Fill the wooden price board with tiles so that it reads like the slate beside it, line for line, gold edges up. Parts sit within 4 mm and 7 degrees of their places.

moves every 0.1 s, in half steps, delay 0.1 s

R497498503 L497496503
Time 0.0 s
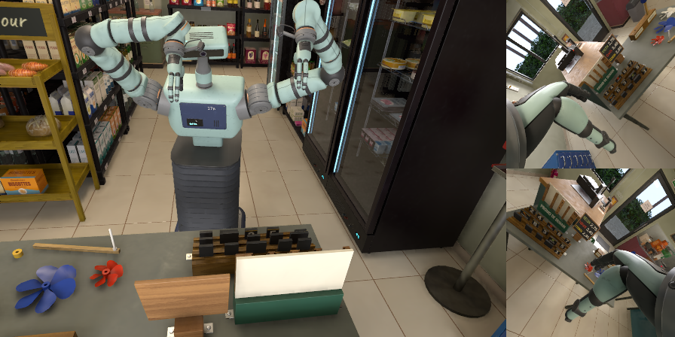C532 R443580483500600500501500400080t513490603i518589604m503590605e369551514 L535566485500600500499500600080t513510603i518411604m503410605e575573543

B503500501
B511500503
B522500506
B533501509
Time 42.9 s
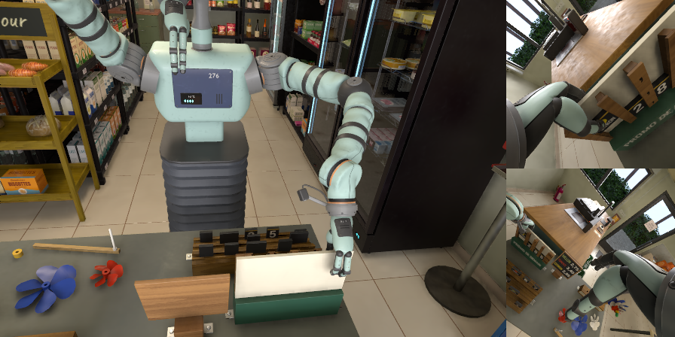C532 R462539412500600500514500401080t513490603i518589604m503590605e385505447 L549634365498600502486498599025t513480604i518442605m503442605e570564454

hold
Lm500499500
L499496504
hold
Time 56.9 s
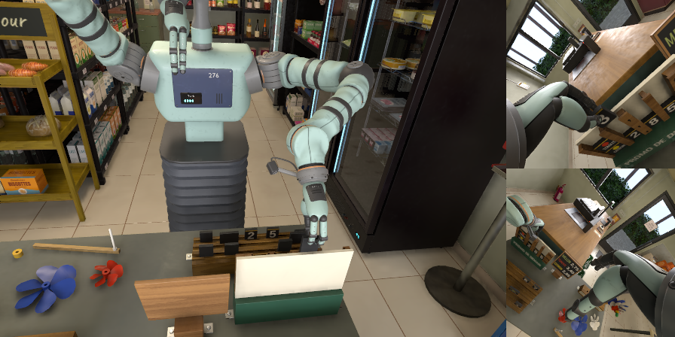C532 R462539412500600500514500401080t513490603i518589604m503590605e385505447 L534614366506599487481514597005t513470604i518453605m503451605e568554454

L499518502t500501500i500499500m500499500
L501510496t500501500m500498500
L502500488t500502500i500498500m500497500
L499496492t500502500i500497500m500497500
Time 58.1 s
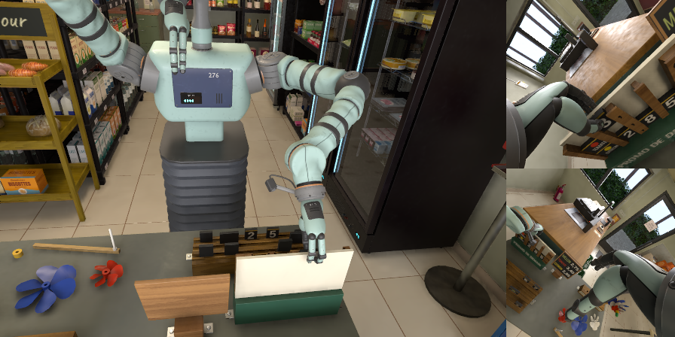C532 R462539413500600500514500401080t513490603i518589604m503590605e385505447 L534625364506599487481514597019t512478604i518448605m503446605e566560451

L499536502t501505499i500492500
L499516502t501505500
Li500497500
Lt500500501
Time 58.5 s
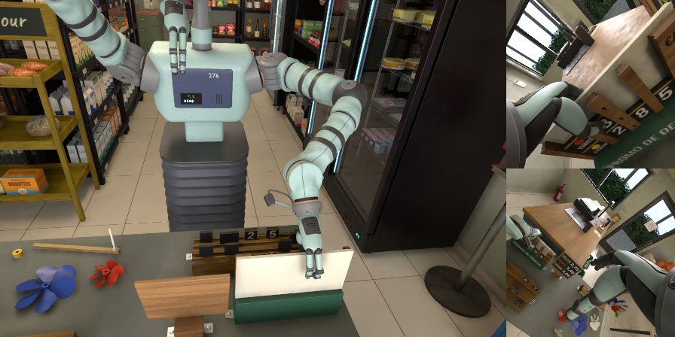C532 R462539412500600500514500401080t513490603i518589604m503590605e385505447 L534634363506599487481514597030t513483603i518440605m503439605e565565450

Lt499499501
L500494503
L498484506
L497468510
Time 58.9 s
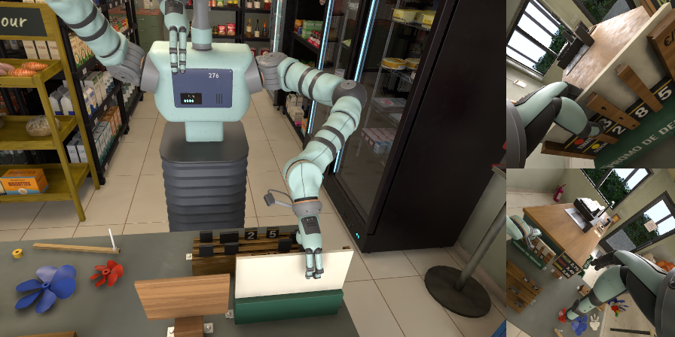C532 R462539412500600500514500401080t513490603i518589604m503590605e385505447 L534633364506599487481514597032t513483604i518439605m503439605e565565450

L498440509
L498418509t500497500i500502500m500502500
L496418525t500498500i500501500m500501500
L489436545t500494499i500503500m500502500e520456526
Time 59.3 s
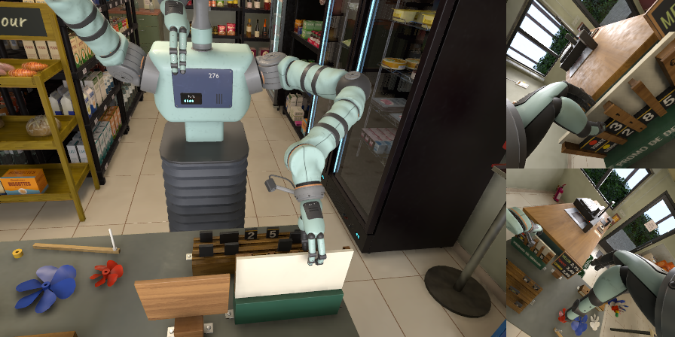C532 R462539412500600500514500401080t513490603i518589604m503590605e385505447 L534622365506599487481514597031t513482604i518439605m503439605e567558453

L487478567499502502500t500496500i500503500m500504500e526474531
L486522581497504500500i500504500
L486550584497504500500t500501500i499500500m501500500
L487562580497504503500t500496499i500503499m500501499
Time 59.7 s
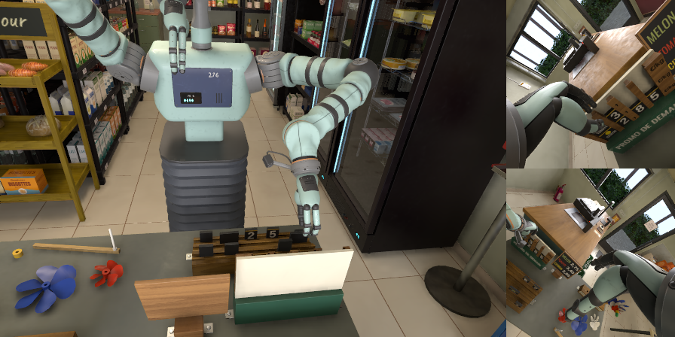C532 R462539412500600500514500401080t513490603i518589604m503590605e385505447 L532617378506599485482516597023t513478604i518442605m503443605e574553460

L487564577496504502500t500501500i500499500m501500500
L486566576496504502500t500496500i500502500m500502500
L487566564t500494499i500504500m500503500
L490564548499502502500t501491498i500506499m500503499e505538504
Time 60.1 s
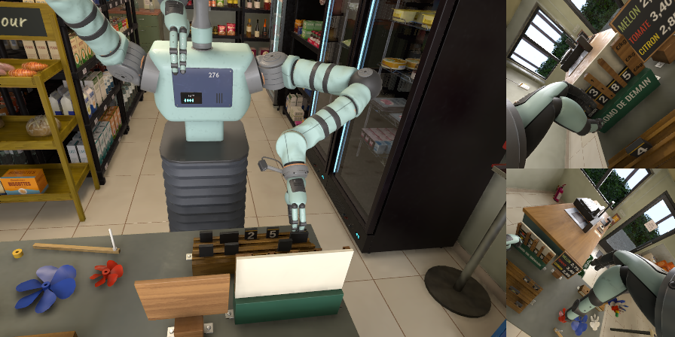C532 R462539412500600500514500401080t513490603i518589604m503590605e385505447 L529631395504598481485519597021t513477604i518443605m504443605e579562466

L493550525t500502500i500500501m500500501
L497534510t500505501i500498501m500499501
L500518503500500500500
L499504502
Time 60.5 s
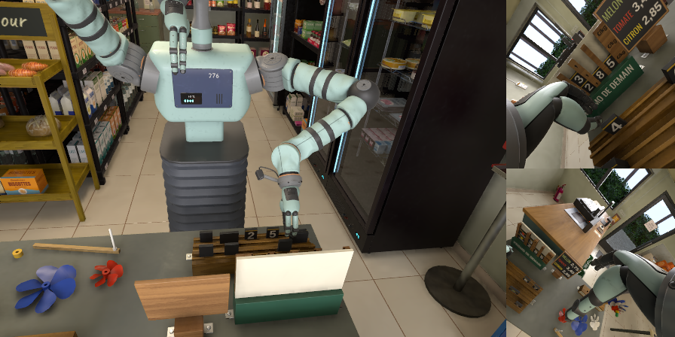C532 R462539412500600500514500401080t513490603i518589604m503590605e385505447 L528643402503598481486519597016t513474603i518445605m504444605e580569466

hold
hold
hold
hold
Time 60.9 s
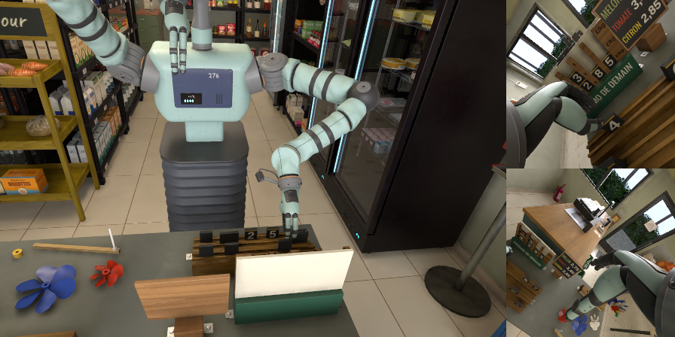C532 R462539412500600500514500401080t513490603i518589604m503590605e385505447 L528644402503598481486520597020t513477604i518445606m504444605e580569466

L497514500
L499530502t500498500i500504500m500503500
L499532502497498500500t500495500i500506500m500506500
L499530502
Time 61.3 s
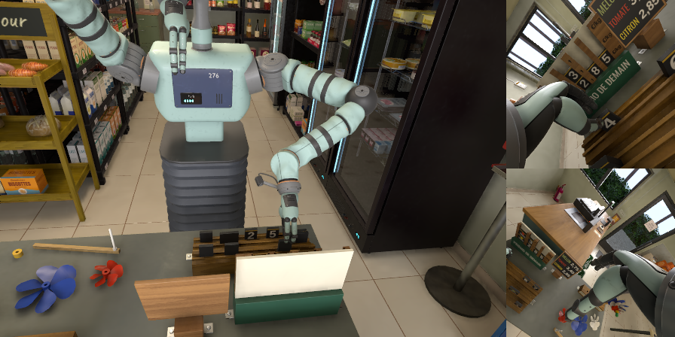C532 R462539412500600500514500401080t513490603i518589604m503590605e385505447 L528649401503598481485520597018t513476604i518446606m504445606e579572466

L499518502500498500500i500506500m500506500
Lt500496501m500505500
hold
L499492502t500500499i500502499m500501499
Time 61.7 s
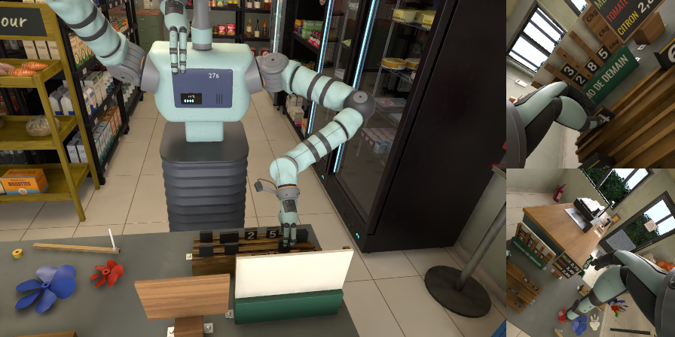C532 R462539412500600500514500401080t513490603i518589604m503590605e385505447 L528652401503598480484520597007t513472605i518452606m504452606e579576465

L499480502t500496498i500505499m500502499
L497462500t501492496i499506497m500503498e503474500
L497436497t501490497i499506498e504454501
L493414489t501490497e504442501
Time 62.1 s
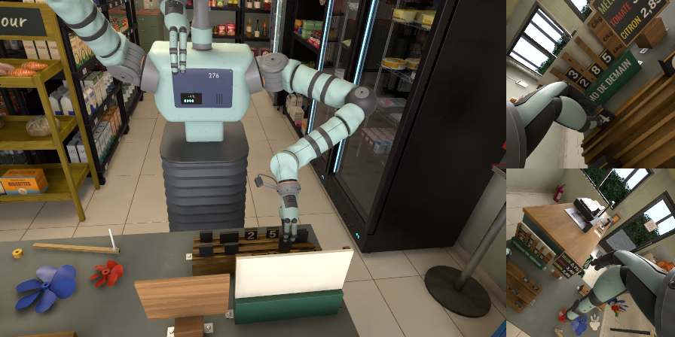C532 R462539412500600500514500401080t513490603i518589604m503590605e385505447 L528647401503598480484520597006t513472604i518454605m504453605e579573466

L488410467503500500500t501490497i500506498m500503499
L481416447506502499500i500507497
L477420436504502501500
L477422430504500501500
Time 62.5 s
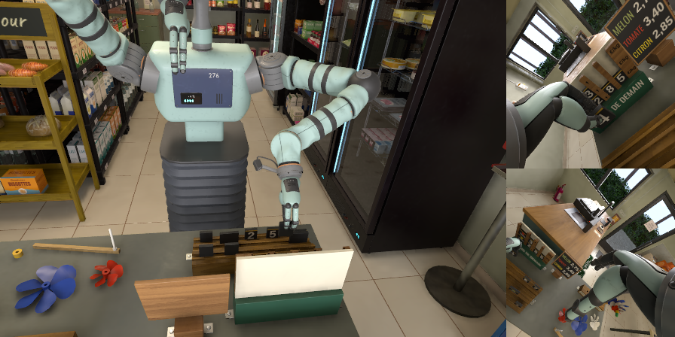C532 R462539412500600500514500401080t513490603i518589604m503590605e385505447 L525628392503598483485518597005t513471604i518454605m503453605e578561463

L477424430504500501500
L478428431504502501500
L484450431504502501500e458478463
L491474434
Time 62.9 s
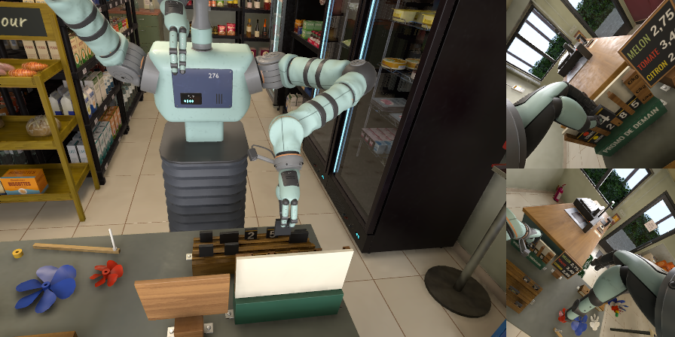C532 R462539412500600500514500401080t513490603i518589604m503590605e385505447 L521613376502599487486513598005t513471604i518454605m503453605e570553456

L498492448
L503504464
L504506483
hold
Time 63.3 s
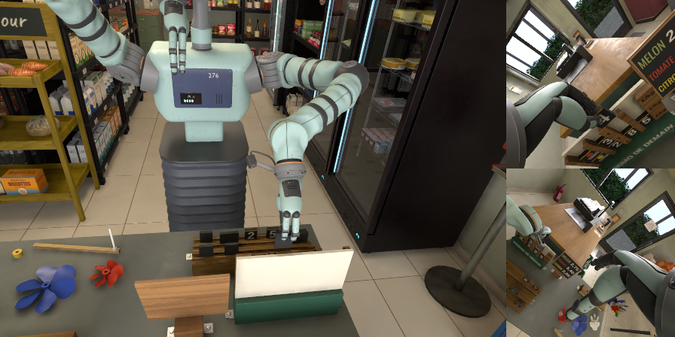C532 R462539412500600500514500401080t513490603i518589604m503590605e385505447 L520612365502599488486512598005t513471604i518454605m503453605e563553450

hold
hold
L499498502
hold
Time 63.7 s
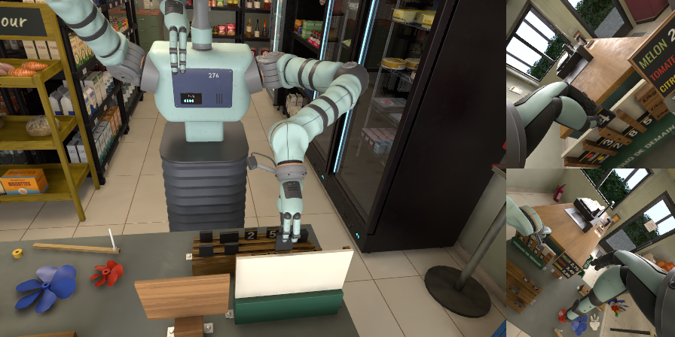C532 R462539412500600500514500401080t513490603i518589604m503590605e385505447 L521612365502599487486513598005t513471604i518454605m503453605e563554450

hold
L498500496501500498500
L498504493
L498510496
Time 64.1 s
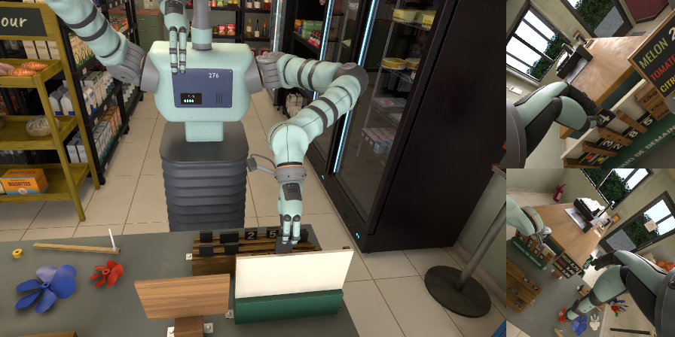C532 R462539412500600500514500401080t513490603i518589604m503590605e385505447 L520613364502599488486512598005t513471604i518454605m503453605e563554450

L500516500t500492498i500505499m500502499
L500520503t500497500i500502500m500501500
L500520503t500501500i500499500m500499500
L499510494t500501500m500499500
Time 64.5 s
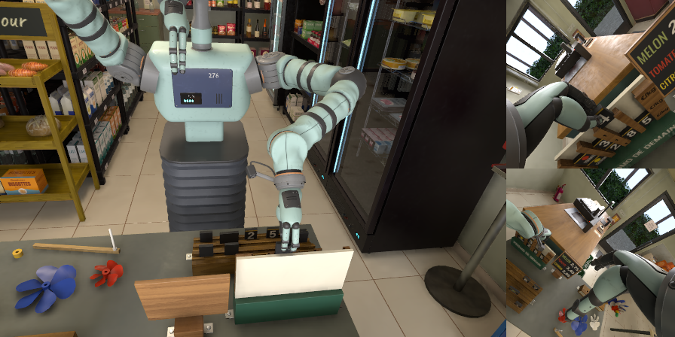C532 R462539412500600500514500401080t513490603i518589604m503590605e385505447 L521618364502599488486512598006t513472605i518453606m503453606e562556449

L500500487t500502499i500498499m500498499
L500498490t500502500i500497500m500497500
Lt501503499i500493500m500493500
Lt500502499i500493500
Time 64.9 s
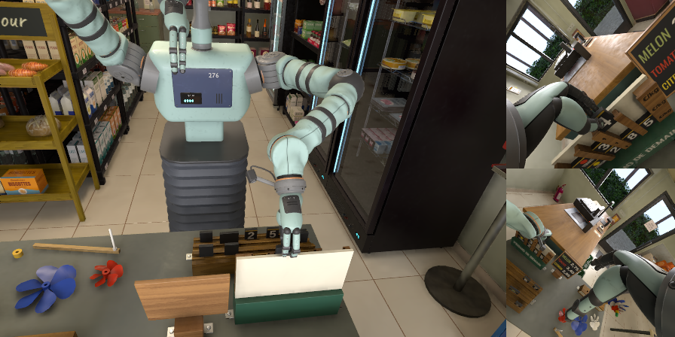C532 R462539413500600500514500401080t513490603i518589604m503590605e385505447 L521619362502599488486512598014t513477605i518451605m503450605e561558448

L500502500i500495500m500495500
L499514502t500501500
L499528502
L499542502
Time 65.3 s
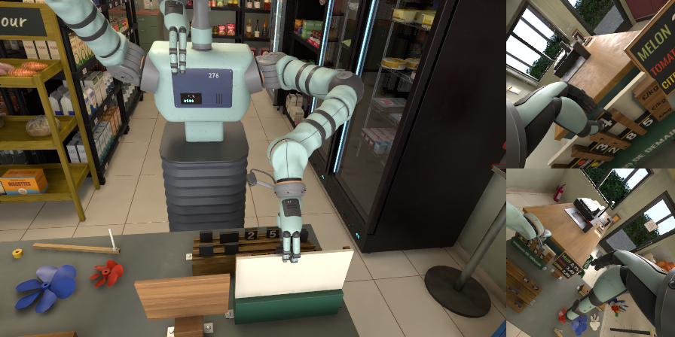C532 R462539412500600500514500401080t513490603i518589604m503590605e385505447 L521621362502599488486512598023t513481604i518445605m503444605e561559447

L500552503t500503500i500495500m500496500e491528492
L500548503t501505500i500493500m500494500
L499534502t500505500i500494500
L499518502t500502500
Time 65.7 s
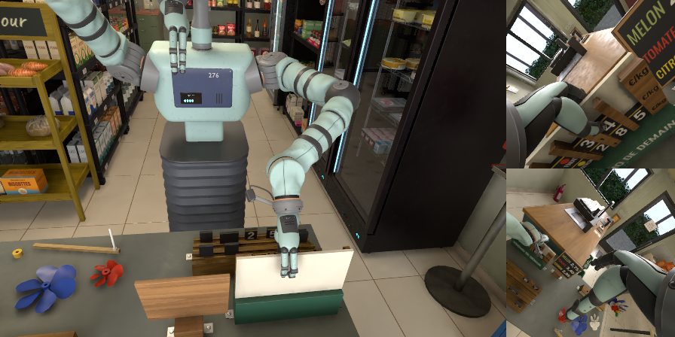C532 R462539412500600500514500401080t513490603i518589604m503590605e385505447 L521632361502599488486512598031t513484604i518440605m503440605e559565446

L497502503t500499500
Lt500498500
hold
L499494504
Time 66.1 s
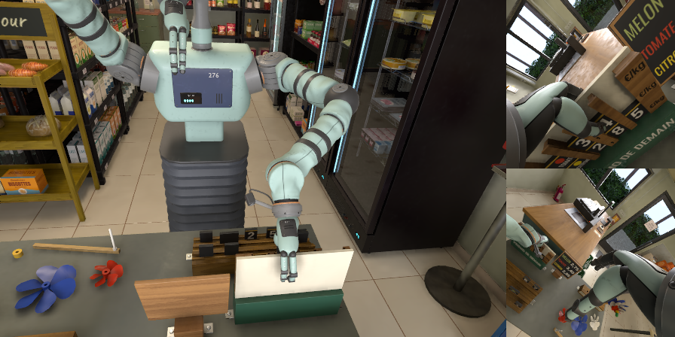C532 R462539412500600500514500401080t513490603i518589604m503590605e385505447 L521634361502599488486512598033t513484604i518438605m503438605e559566446

L499482507
L498462509
L499430507
L500408510500504500500t500497500i500502500m500503500
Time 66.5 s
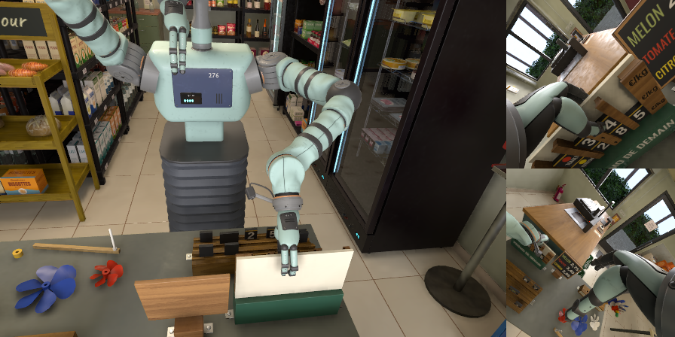C532 R462539412500600500514500401080t513490603i518589604m503590605e385505447 L521628362502599488486513598032t513483604i518438605m503438605e560564447

L507418526503522500500t500495500i500504500m500505500
L515444545504542501500i500504500m500505500
L521478557504560501500t500496500i500504500m500505500e556478555
L524506563506572499500t500496500i500504500m500504500e550496550
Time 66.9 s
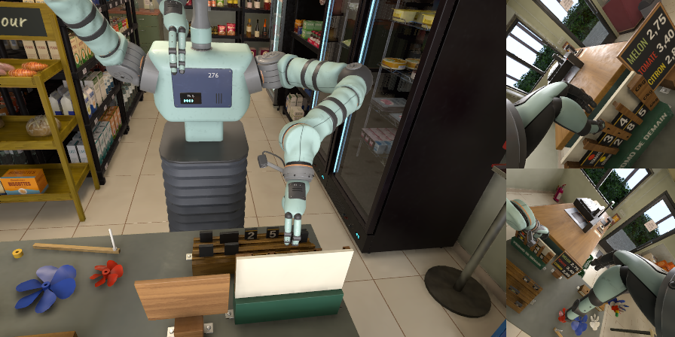C532 R462539412500600500514500401080t513490603i518589604m503590605e385505447 L523614369500599489508511599024t513479604i518442605m503443605e568555453

L522520559506576499500t500499500i500502500m500501500
L519526553506578499500t500496499i500502499m500501499
L518526551504578498500t499499500i500501500m500501500
L517528552504576498500t500499500m500501500
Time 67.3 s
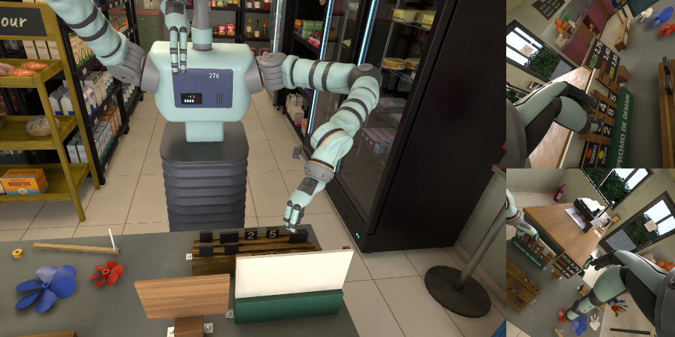C532 R462539412500600500514500401080t513490603i518589604m503590605e385505447 L528618382497600494561507579018t513476604i518445605m503445605e577557464

L516528554504576498500t500496499i500503500m500502500
L515530555503578497500t500499500i500501500m500501500
L515530555504578495500t500498500
L516528554502578494500t500495499i500503499m500502499
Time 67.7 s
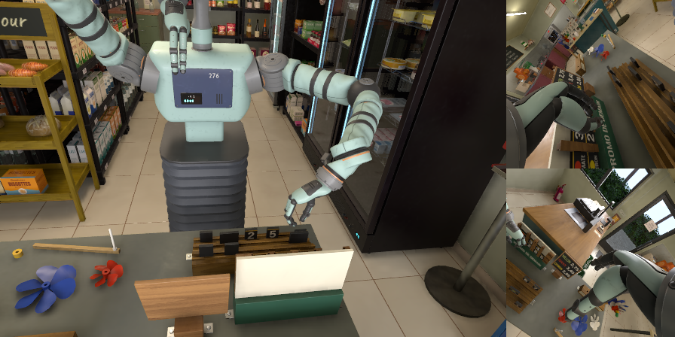C532 R462539412500600500514500401080t513490603i518589604m503590605e385505447 L532625393497600498595504532014t513474604i518447605m503447605e580568467

L514530552501578496500t500501500i499500500m501500500e485520483
L516530554502578494500i500500501m500499500
L515528555501578493500i500498501
L516530557499576494500t500502501
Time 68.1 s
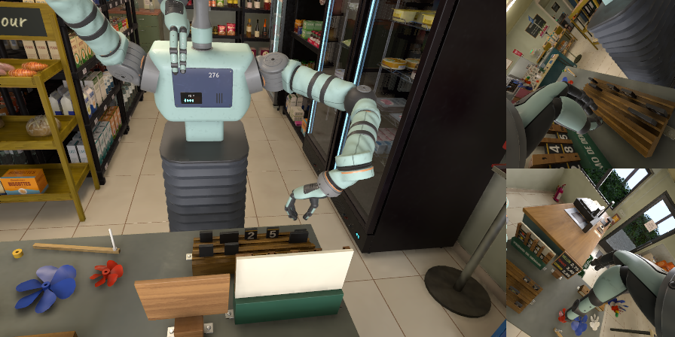C532 R462539412500600500514500401080t513490603i518589604m503590605e385505447 L536631405500600499596499473014t513474604i518447605m504447605e578572464

L516530557499576494500
L516530554499578494500
L516530554498578496500
L514532552498574496500e498508499
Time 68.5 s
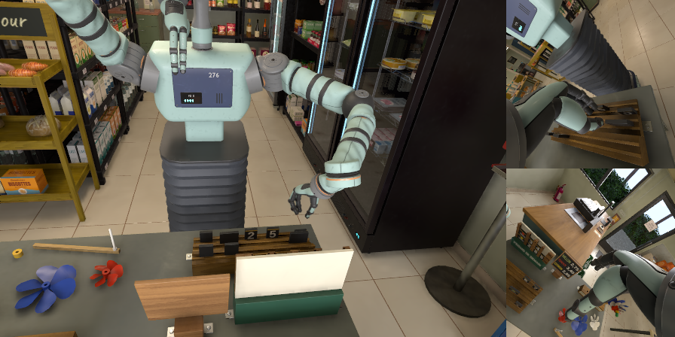C532 R462539412500600500514500401080t513490603i518589604m503590605e385505447 L540638416502600496565496424016t513475605i518446605m503446605e577575463

L510544539498566496500
L507552523497556497500
L501548511497540497500
L499536504498526499500
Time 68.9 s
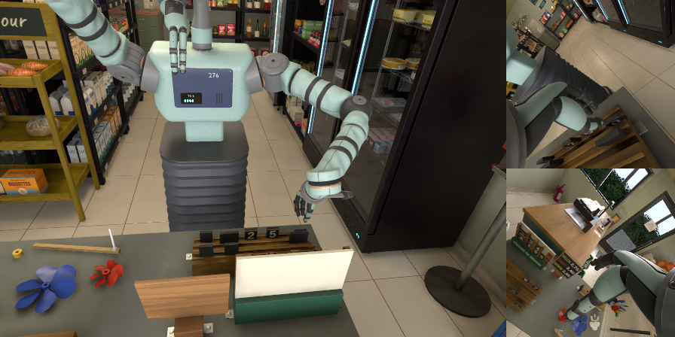C532 R462539412500600500514500401080t513490603i518589604m503590605e385505447 L542649423501600493524493403016t513475605i518446605m503446605e576580463

L497520503500514500500
L497506503
L499498502498500499500
hold
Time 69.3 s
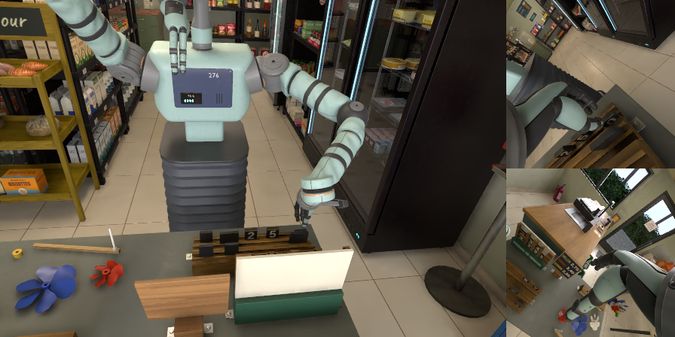C532 R462539412500600500514500401080t513490603i518589604m503590605e385505447 L542653423501600492515492401016t513475605i518446605m503446605e575583463

hold
hold
L497498503496500499500
L497500503490500497500
L499502504484500497500
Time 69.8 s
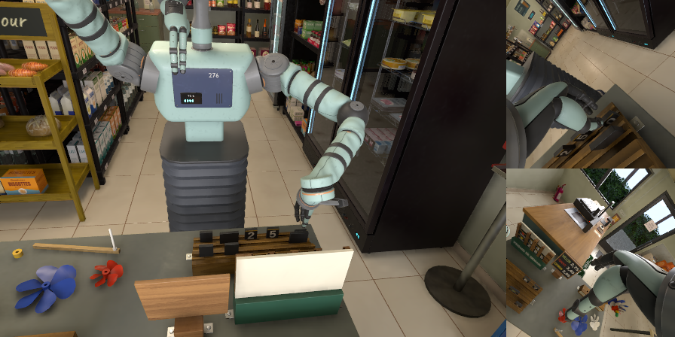C532 R462539412500600500514500401080t513490603i518589604m503590605e385505447 L542653423501600491515491402016t513475605i518446605m503446605e575583463

L498504506481498498500
L498504506480498497500
L498504506480498497500
L498504506480498497500
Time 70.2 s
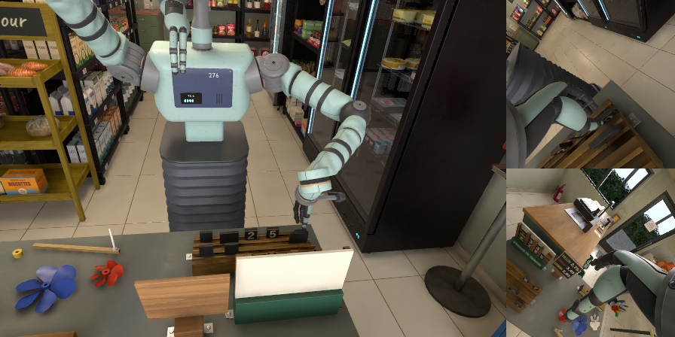C532 R462539412500600500514500401080t513490603i518589604m503590605e385505447 L542654423504597477515477404016t513475605i518446605m503446605e578584468

L496506505480500497500
L497514503487500497500
L499524502493500499500
L499526502
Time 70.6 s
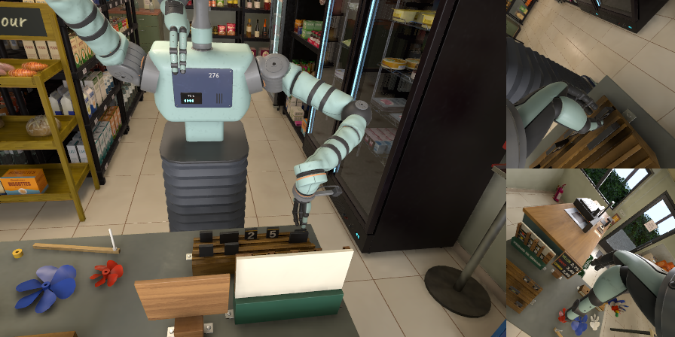C532 R462539412500600500514500401080t513490603i518589604m503590605e385505447 L542657424506593464515464408016t513475605i518446605m503446605e581586472

L499522502t500497500i500503500m500502500
L497512503t500494500i500505500m500504500
L497504503i500506500m500504500
Lt500495500i500505500m500504500
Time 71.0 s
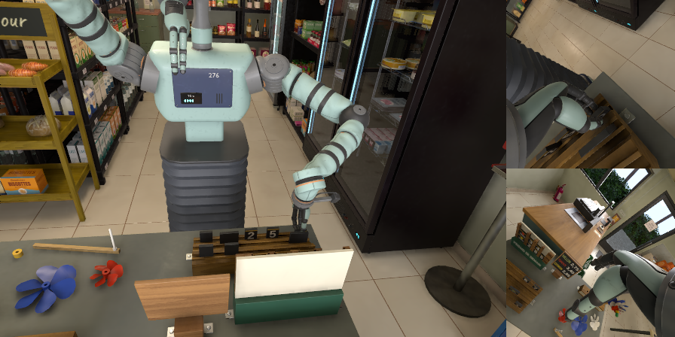C532 R462539412500600500514500401080t513490603i518589604m503590605e385505447 L542662423506593463515463409012t513473605i518448606m503448605e580590473

Lt500499499i500502499m500499500
Lt500494498i500503499m500500499
L499494502t501490497i499505498m500501499
L497480503t501489496i499507497m500503499
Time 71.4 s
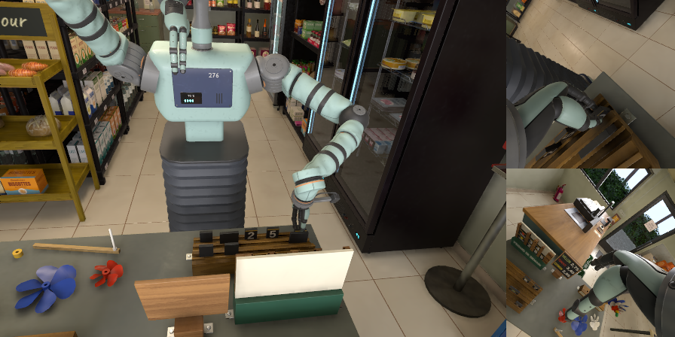C532 R462539412500600500514500401080t513490603i518589604m503590605e385505447 L542662424506593463515463409008t513471605i518451605m503449605e580590473

L498462506500498500500
L497434513500494500500t501491497i500508497m500504499
L495410516501488498500
L491400508503474500500
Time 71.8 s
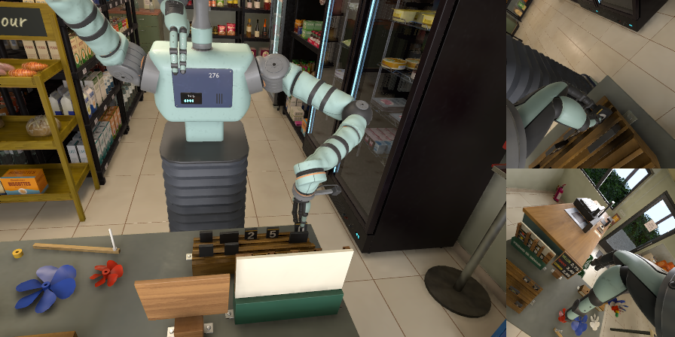C532 R462539412500600500514500401080t513490603i518589604m503590605e385505447 L542654425507593463517463409005t513469604i517451605m503450605e582584474

L484402495503460503500
L474426474503442503500
L467454455506430502500
L464468448506426502500
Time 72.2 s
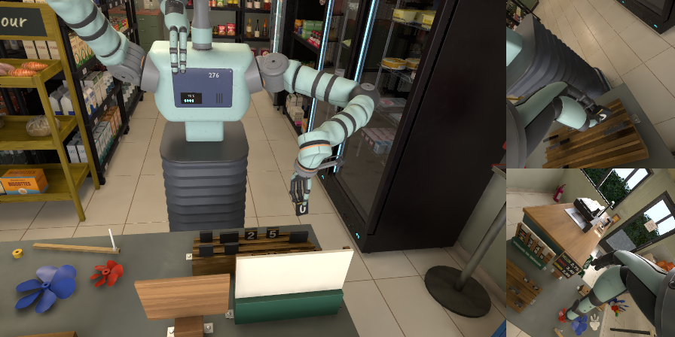C532 R462539413500600500514500401080t513490603i518589604m503590605e385505447 L539635424517593468544464418005t513469604i518451605m503450605e583573472

L466472447502424504500
L467472448501424506500
L466470450501424506500
L466470450501424506500
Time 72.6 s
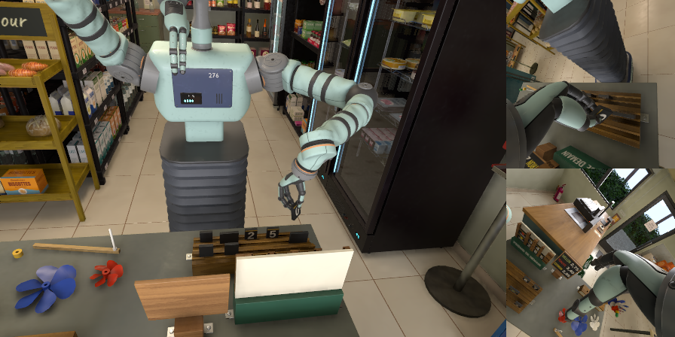C532 R462539412500600500514500401080t513490603i518589604m503590605e385505447 L532629412528595485583468455005t513469604i518451605m503450605e579570465

L467472448501426506500
L467472448499426504500
L469472449496424505500
L469472449496424505500
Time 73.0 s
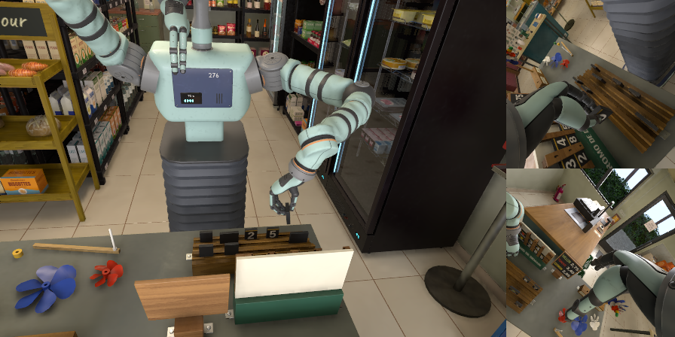C532 R462539412500600500514500401080t513490603i518589604m503590605e385505447 L525623401528596503596472508005t513469604i518451605m503450605e574568459

L469472449496424505500
L469472449495424503500
L470472451495424503500e473468476
L470472451495426503500
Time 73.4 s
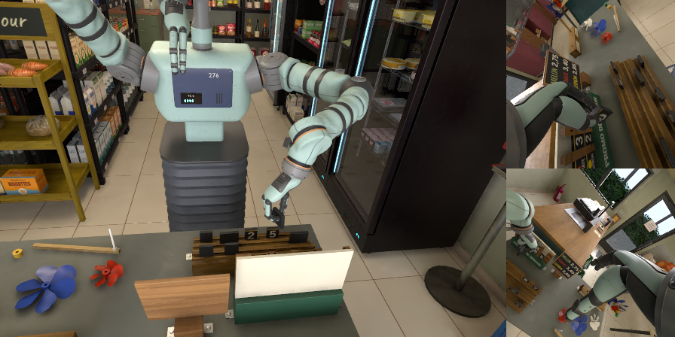C532 R462539412500600500514500401080t513490603i518589604m503590605e385505447 L518618389519597516576475561005t513469604i518451605m503450605e570563455

L470472451493426502500
L469472452492424501500
L470474451493426499500
L480484445493434499500
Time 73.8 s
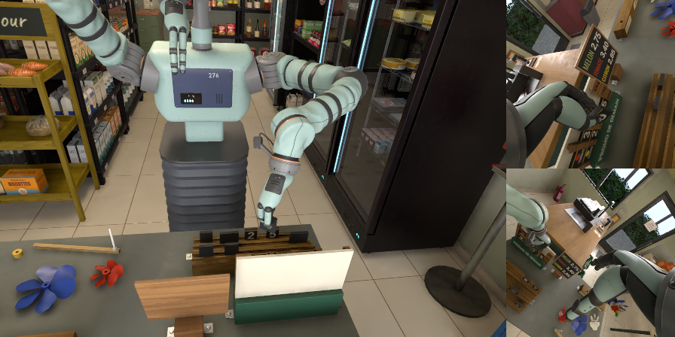C532 R462539412500600500514500401080t513490603i518589604m503590605e385505447 L511612378506598520530479593005t513469604i518451605m503450605e562556449

L488496444493446499500
L496506453496464499500
L503510467497480497500
L504506483497490497500
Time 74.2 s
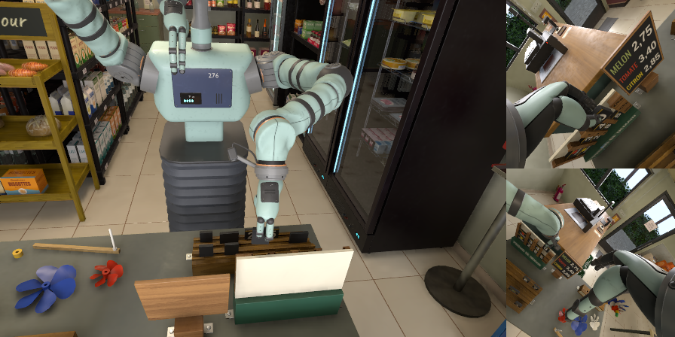C532 R462539412500600500514500401080t513490603i518589604m503590605e385505447 L508611366498598518490482598005t513469604i518451605m503450605e550554442

L504500495
L502498501
hold
hold
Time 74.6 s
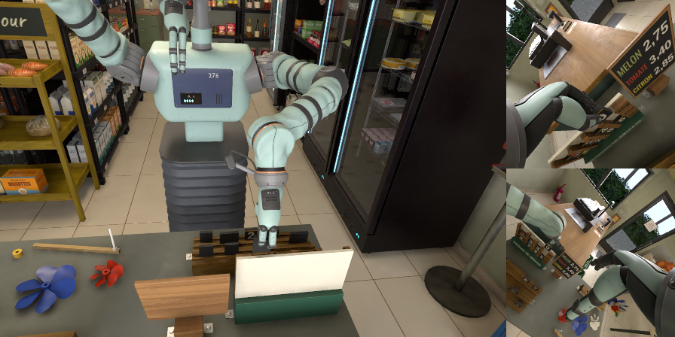C532 R462539412500600500514500401080t513490603i518589604m503590605e385505447 L508612363498599516486483598005t513469604i518451605m503450605e548555441

Lm501504498
hold
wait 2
L502496504
hold
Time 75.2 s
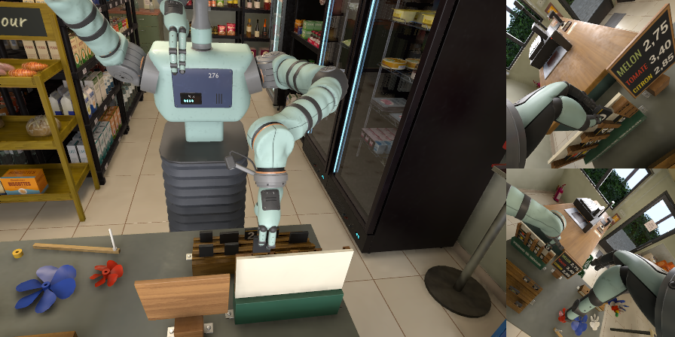C532 R462539412500600500514500401080t513490603i518589604m503590605e385505447 L508613363498599516486484598005t513469604i518451605m504450605e548555441

hold
hold
L500502497
L499506492497498500500
